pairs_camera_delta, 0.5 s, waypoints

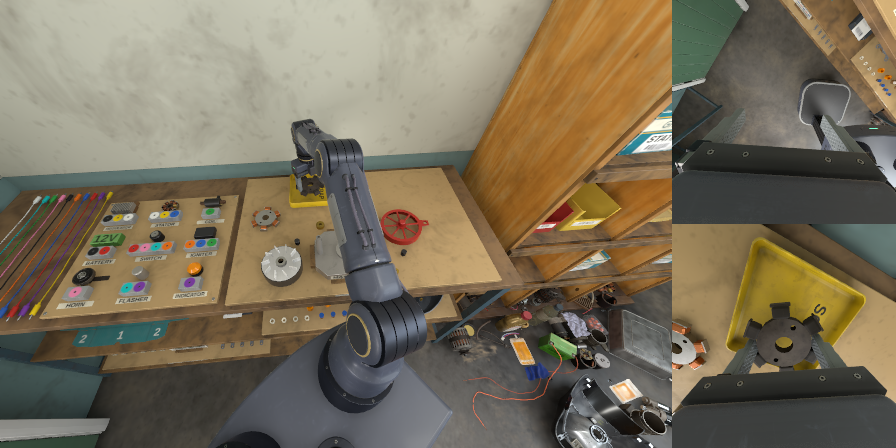R -100 -156 958, 0 61 79, 82 -45 35, 78. L -563 343 255, 0 61 79, 73 -54 42, 110. Base. Head -43 52. Camera 739, 0 -61 -79

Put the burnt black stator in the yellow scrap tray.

R: position x=+1 y=+15 z=+22 grip=-40 | L: position x=+0 y=+0 z=+0 | base forward=+0 left=+0 turn_left=+0.0
